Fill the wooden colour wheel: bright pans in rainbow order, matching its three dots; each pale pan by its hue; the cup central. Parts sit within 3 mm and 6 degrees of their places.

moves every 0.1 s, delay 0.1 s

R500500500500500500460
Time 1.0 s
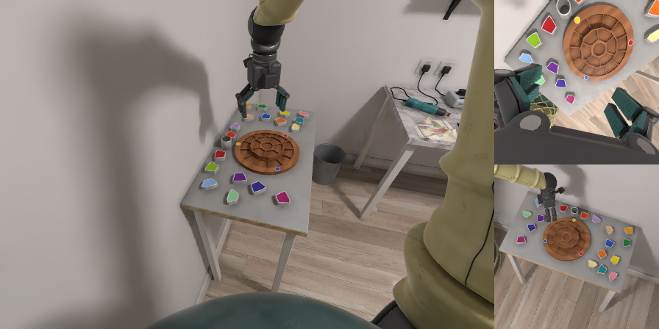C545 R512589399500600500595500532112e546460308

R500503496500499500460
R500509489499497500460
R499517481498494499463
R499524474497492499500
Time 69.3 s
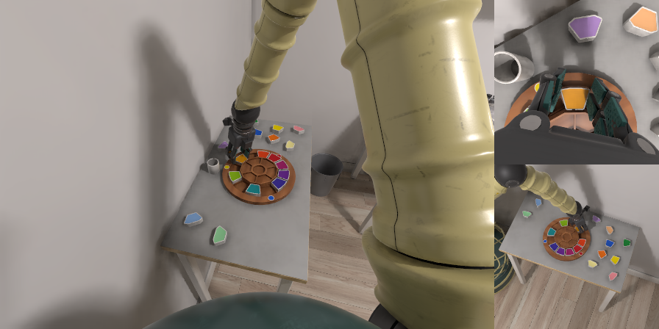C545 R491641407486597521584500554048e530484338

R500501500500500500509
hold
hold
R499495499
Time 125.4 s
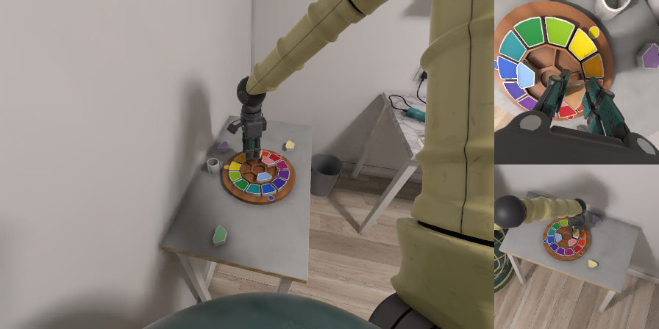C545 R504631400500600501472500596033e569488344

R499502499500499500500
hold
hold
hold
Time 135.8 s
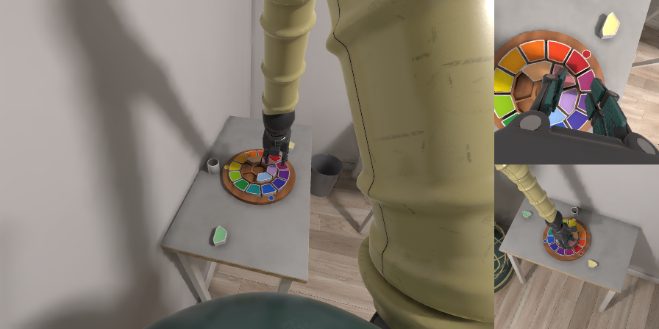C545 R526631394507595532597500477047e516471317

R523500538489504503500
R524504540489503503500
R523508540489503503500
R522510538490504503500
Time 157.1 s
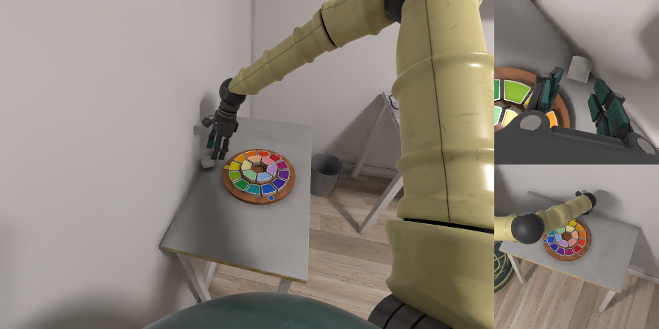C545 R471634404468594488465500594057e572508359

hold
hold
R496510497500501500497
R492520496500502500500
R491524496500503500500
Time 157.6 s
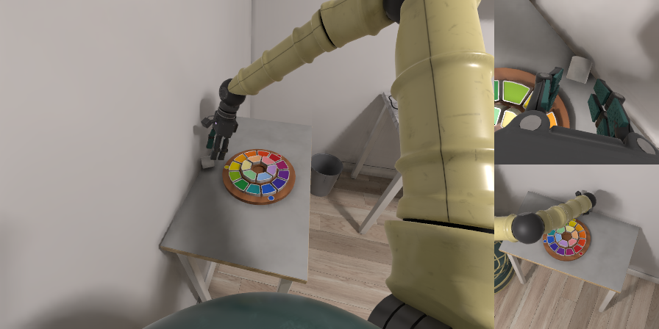C545 R470635404468594488466500594055e570509360

R492520497500503500500
R495513496500502500500
R496508497500501500500
R497504499500500500480
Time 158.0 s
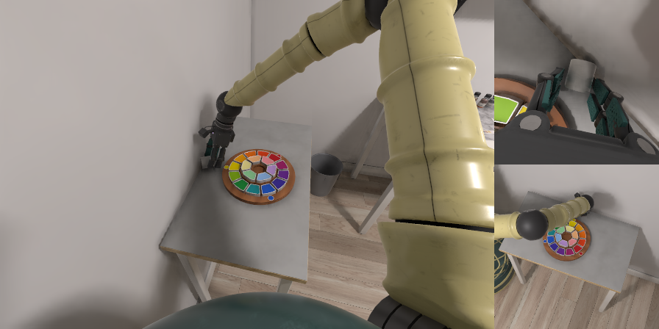C545 R467643403467594490470500595054e565512362

R497501499
R497500499
hold
R500496500
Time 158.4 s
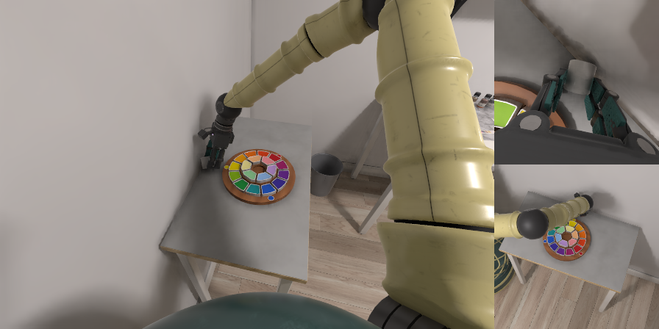C545 R467644402467594490470500595043e565512362

R501489500
R504483502
R509482507
R518486514
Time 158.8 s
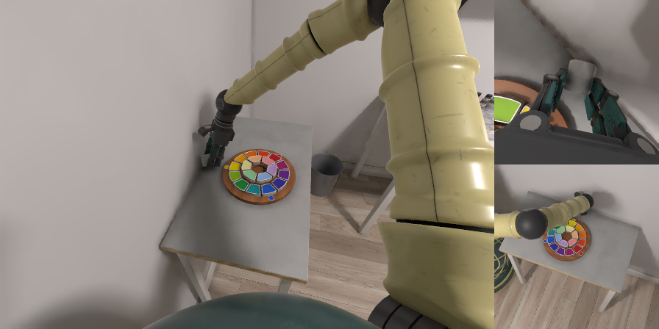C545 R468640403467594490470500595043e567510361

R528491521
R536495525
R540497528
R541499529
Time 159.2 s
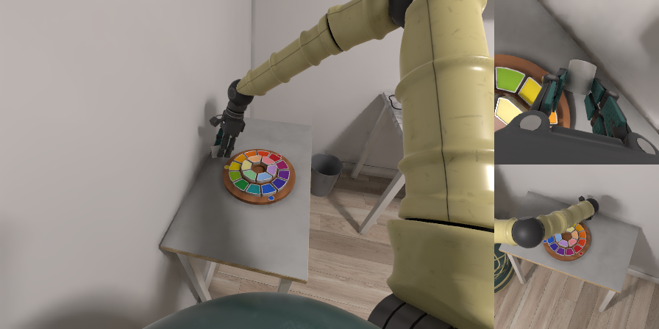C545 R479636411467594490470500595043e576511360

R541500529
R542500529
R542500529
R542500529
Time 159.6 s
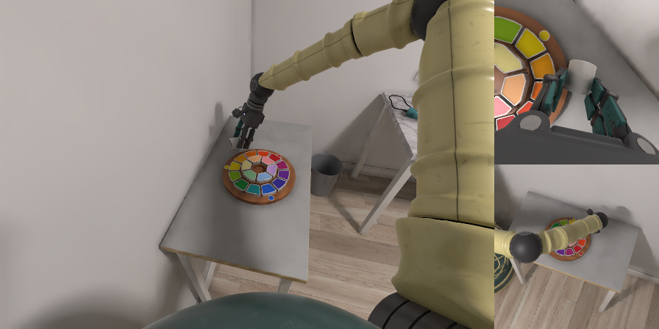C545 R497636424467594489470500595043e589516360

R542501529e522517500
R539502528
R534504524
R526506518
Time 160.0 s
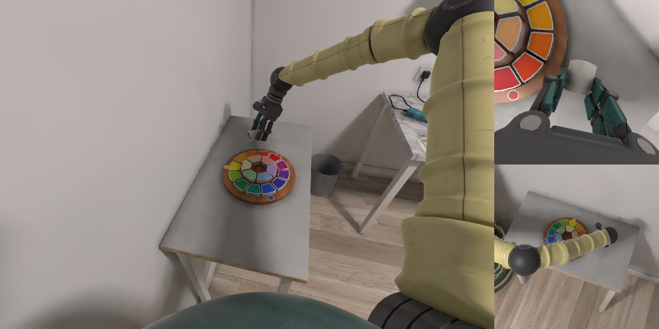C545 R515636437467594489470500595043e598523360

R518508513
R511507508
R505506503
R501504501
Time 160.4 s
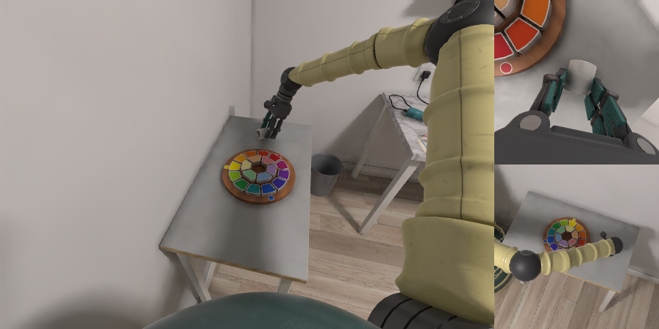C545 R524639443467594489470500595043e601528360

hold
R499500500
hold
hold
hold
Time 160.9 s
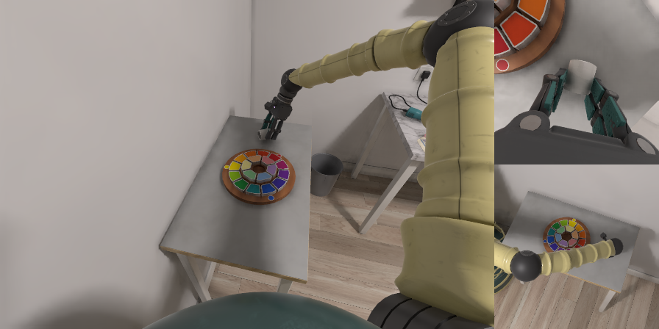C545 R524641443468594490470500595043e601528361

R500504499
R500508499
R500508500
R500505500
R499503499
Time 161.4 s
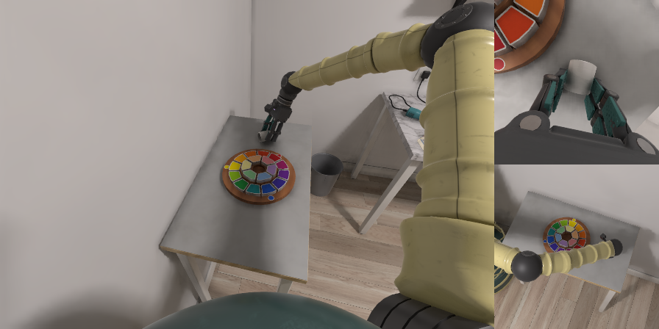C545 R524643443467594490470500595043e600530361

R499501499500500500511
hold
hold
hold
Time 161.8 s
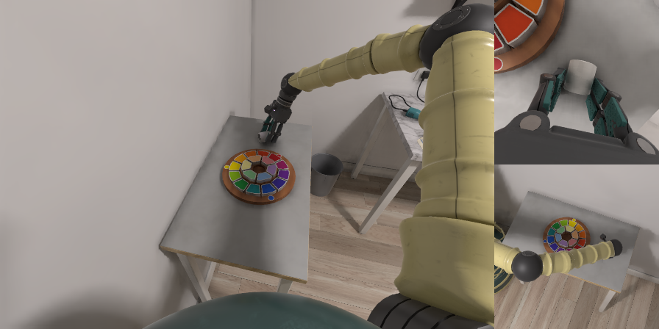C545 R524644443467594490470500595054e600530362

R499499499500500499500
R498498499502500495500
R497497500503500490500
R494495499505500484500
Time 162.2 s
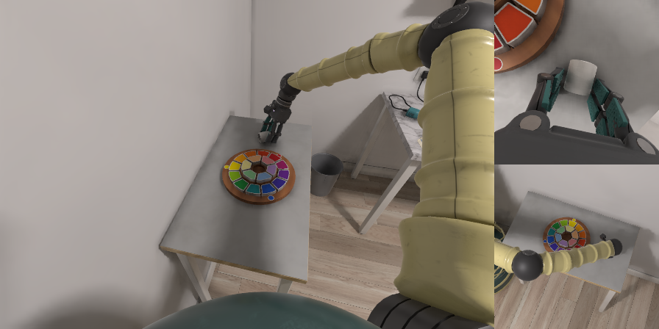C545 R524644443470595490470500595054e598529362

R492496497507500479500
R491496497508500475500e437466500
R491496497508500473500e430471499
R492497498508500473500e420474497
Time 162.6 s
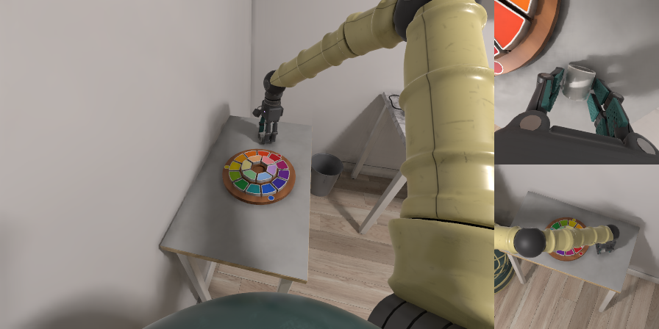C545 R521643443498600500470500595054e578516362

R492498498508500473500e414481495
R491500497508500473500
R492501497508500474500
R493501498507500478500
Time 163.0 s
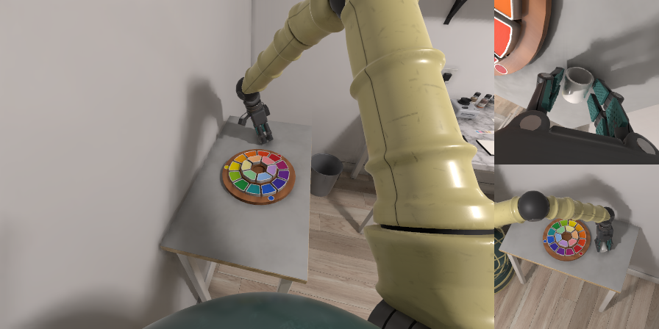C545 R518643442535593511470500595054e544508360

R495501498505500483500
R497500499503500489500
R499500499501500494500
R499500499
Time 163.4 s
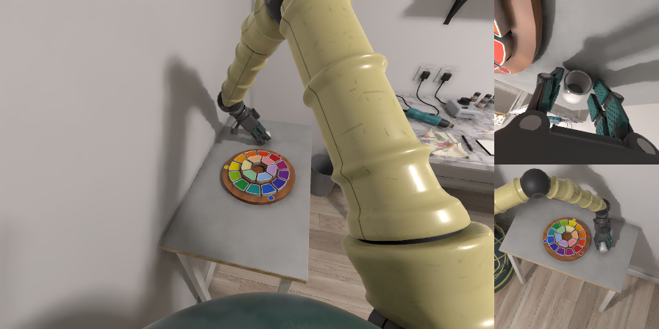C545 R516643441557580518470500595054e521510357

hold
R500500500
hold
hold
hold
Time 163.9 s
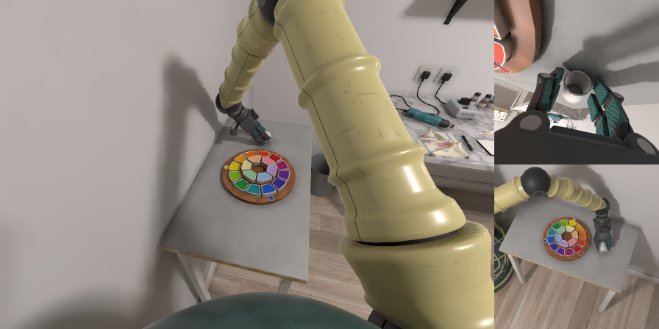C545 R516644441559579518470500595054e519511357

R500500500501500500480
hold
hold
hold
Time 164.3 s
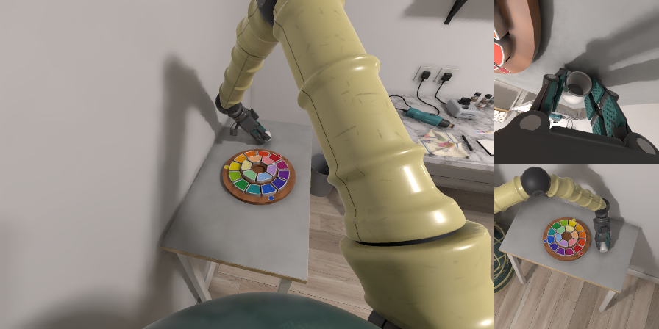C545 R516644441559579519470500595043e519511356

R499498499
R499495499499500502500
R498492499498500506500
R498490500496500513500
R497490499494500520500
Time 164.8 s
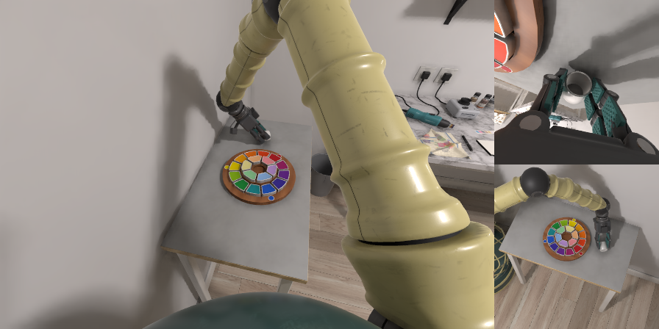C545 R515642441556581518470500595043e523509356

R497491499492500525500e565490504
R496493499491500528500e561493502
R495494500490500531500e560499502
R494496499490500533500e563506503
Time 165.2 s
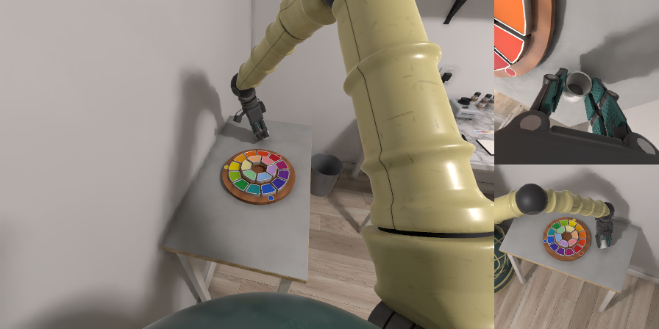C545 R514638440526596508470500595043e546504358

R496498499490500534500e566516505
R496500500490500533500e564524507
R495502500490500533500e559531508
R495504500491501532500e559541509
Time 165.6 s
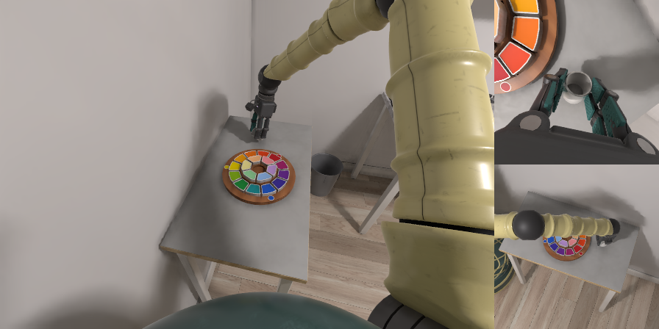C545 R511637440479597493469501595043e571510360

R495506500491501532500e563554508
R496507499491500530500e558562508
R497509500492500526500e544557506
R497508500494501520500
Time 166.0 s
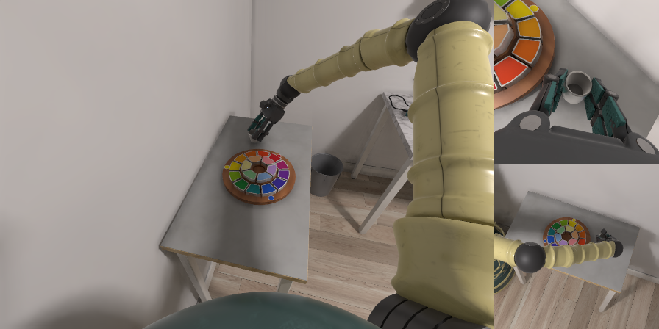C545 R509640440439577480469500595043e595530364

R497506499497501512500
R499505499499500506500
R499504499
R499503499500500500513
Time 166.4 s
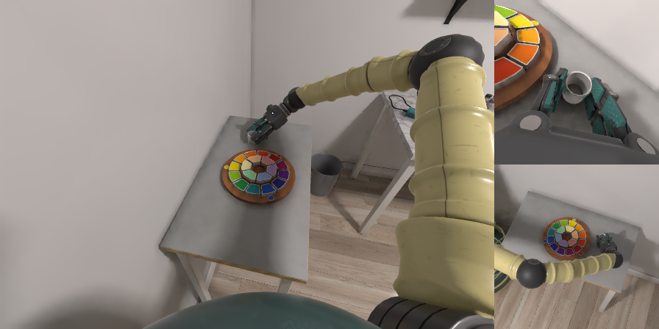C545 R509642440425562476470500595043e603543365

hold
R499503499
hold
R500499499500500499500
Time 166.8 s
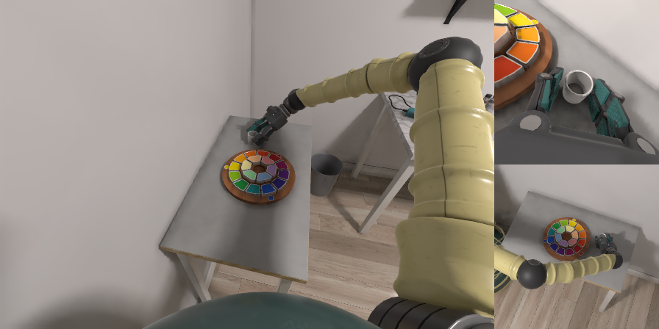C545 R509644440425562476470500595056e603544365

R499498499501500495500
R498497499503500489500
R497495499506500482500
R497493499507500476500
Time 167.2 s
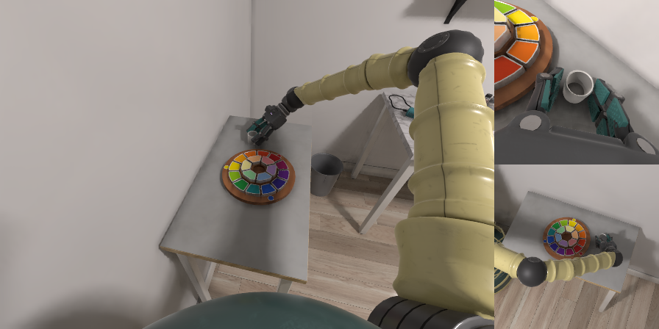C545 R508643440430568477470500595056e600539365

R497493499508500473500
R497494499509500472500
R498495499509500472500e431453491
R497496499508500472500e436465491
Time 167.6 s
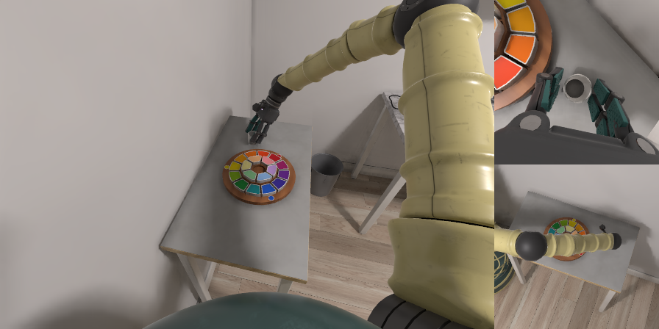C545 R507641439459590487470500595056e579518363

R497498500507500475500e440475492
R498500500506500480500
R498500500504499486500
R499499499503500491500
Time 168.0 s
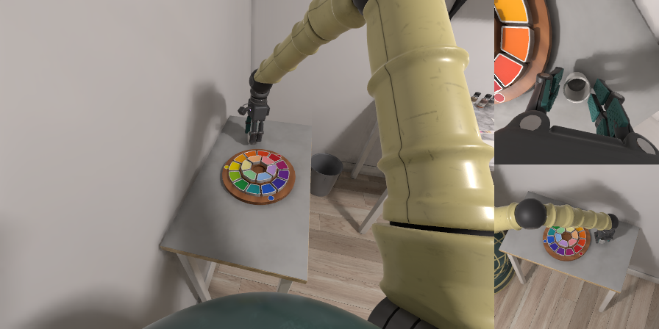C545 R507640439492600497470500595056e555506359

hold
R499500500
hold
R500500500
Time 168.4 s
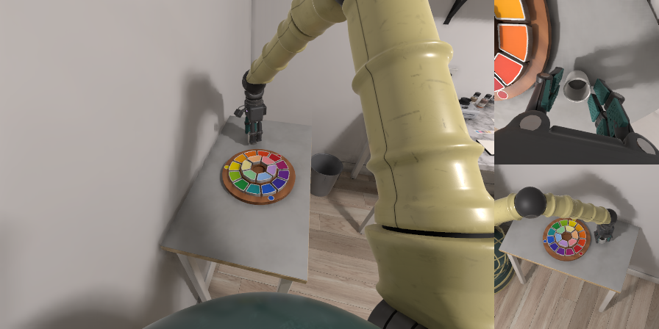C545 R506640439500600500470500595056e547504358

hold
hold
hold
R499499500500499500478
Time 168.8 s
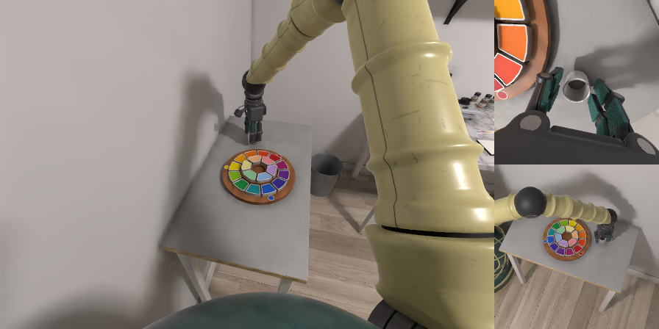C545 R506640439500600500470500595056e547504358

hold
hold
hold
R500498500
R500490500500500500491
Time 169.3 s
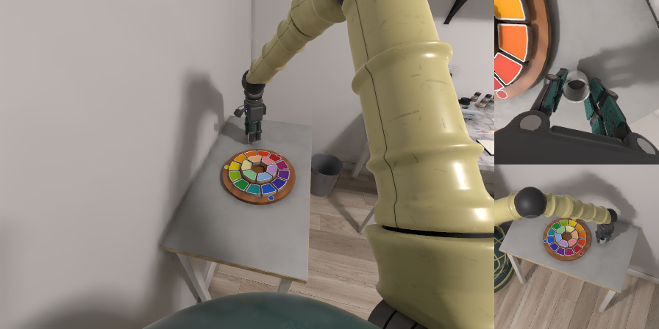C545 R506640439500600500469500595041e547504358

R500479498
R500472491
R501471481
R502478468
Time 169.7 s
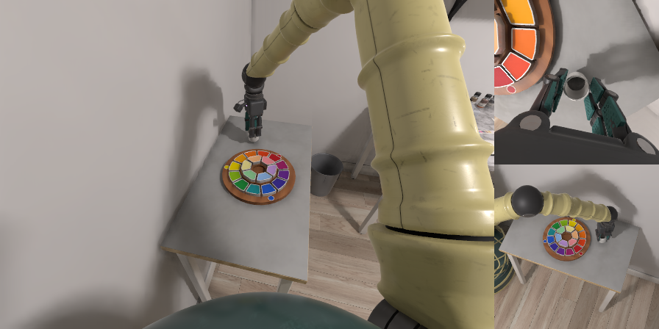C545 R506633438500600500469500595042e549499354

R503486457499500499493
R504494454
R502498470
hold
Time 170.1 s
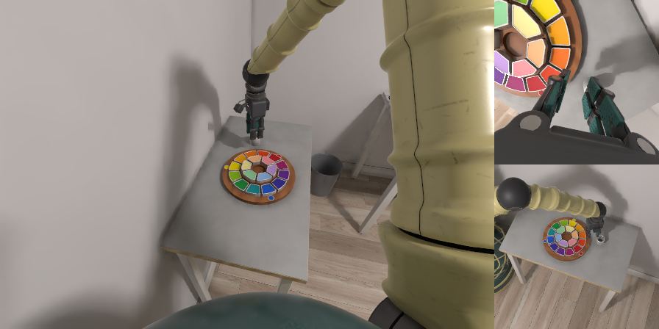C545 R508626421500600500469500595034e551487344

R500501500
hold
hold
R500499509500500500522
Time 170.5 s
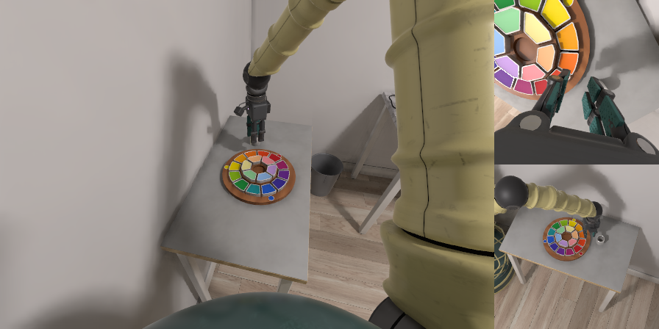C545 R508626419500600500469500595034e551486343

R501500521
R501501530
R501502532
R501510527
